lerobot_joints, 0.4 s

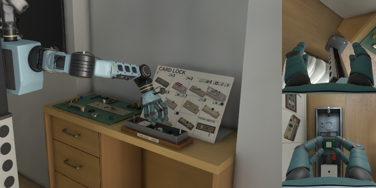R joints 76 114 -91 103 -117 75 4, 260 -689 83, -5 -47 -88, -99 13 -1, 28, tips 19 -22 131, 19 22 131, -19 23 131, -19 -23 132. L joints 128 86 -95 134 -64 111 -14, 299 301 257, 0 0 -100, 39 -92 0, 112, tips 19 66 131, 19 -66 131, -19 -66 131, -19 66 131. Torso joints 654. Base. Camera -998 -1408 613, 81 52 -27, 54 -84 0
{"right_j1.pos": 76.5, "right_j2.pos": 113.9, "right_j3.pos": -90.7, "right_j4.pos": 102.8, "right_j5.pos": -116.9, "right_j6.pos": 75.5, "right_j7.pos": 3.8, "right_grip.pos": 25, "right_thumb_x.pos": 18.6, "right_thumb_y.pos": -22.4, "right_thumb_z.pos": 131.2, "right_index_x.pos": 18.6, "right_index_y.pos": 22.0, "right_index_z.pos": 131.0, "right_middle_x.pos": -18.6, "right_middle_y.pos": 22.5, "right_middle_z.pos": 131.2, "right_ring_x.pos": -18.6, "right_ring_y.pos": -23.3, "right_ring_z.pos": 131.5, "left_j1.pos": 127.9, "left_j2.pos": 86.3, "left_j3.pos": -95.0, "left_j4.pos": 134.3, "left_j5.pos": -64.3, "left_j6.pos": 111.1, "left_j7.pos": -14.5, "left_grip.pos": 100, "left_thumb_x.pos": 18.6, "left_thumb_y.pos": 66.1, "left_thumb_z.pos": 131.0, "left_index_x.pos": 18.6, "left_index_y.pos": -66.1, "left_index_z.pos": 131.0, "left_middle_x.pos": -18.6, "left_middle_y.pos": -66.1, "left_middle_z.pos": 131.0, "left_ring_x.pos": -18.6, "left_ring_y.pos": 66.1, "left_ring_z.pos": 131.0, "t1.pos": 653.5, "forward.pos": 0.0, "left.pos": 0.0, "turn_left.pos": 0.0}

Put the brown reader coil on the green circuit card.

{"right_j1.pos": 76.6, "right_j2.pos": 113.8, "right_j3.pos": -89.7, "right_j4.pos": 104.1, "right_j5.pos": -116.8, "right_j6.pos": 77.0, "right_j7.pos": 4.3, "right_grip.pos": 27, "right_thumb_x.pos": 18.6, "right_thumb_y.pos": -25.0, "right_thumb_z.pos": 131.2, "right_index_x.pos": 18.6, "right_index_y.pos": 25.1, "right_index_z.pos": 131.0, "right_middle_x.pos": -18.6, "right_middle_y.pos": 25.0, "right_middle_z.pos": 131.3, "right_ring_x.pos": -18.6, "right_ring_y.pos": -24.7, "right_ring_z.pos": 130.9, "left_j1.pos": 127.9, "left_j2.pos": 86.3, "left_j3.pos": -95.0, "left_j4.pos": 134.3, "left_j5.pos": -64.3, "left_j6.pos": 111.1, "left_j7.pos": -14.5, "left_grip.pos": 100, "left_thumb_x.pos": 18.6, "left_thumb_y.pos": 66.1, "left_thumb_z.pos": 131.0, "left_index_x.pos": 18.6, "left_index_y.pos": -66.1, "left_index_z.pos": 131.0, "left_middle_x.pos": -18.6, "left_middle_y.pos": -66.1, "left_middle_z.pos": 131.0, "left_ring_x.pos": -18.6, "left_ring_y.pos": 66.1, "left_ring_z.pos": 131.0, "t1.pos": 653.5, "forward.pos": 0.0, "left.pos": 0.0, "turn_left.pos": 0.0}
